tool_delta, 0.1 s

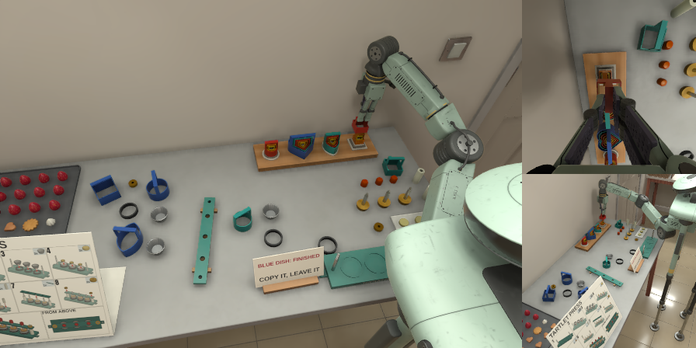R 369 794 958, -1 100 -1, 12 -1 -99, 12. Base. Camera 969, 1 76 65, 100 -1 0

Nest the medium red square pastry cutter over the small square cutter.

R513493515501500495498 B500500500
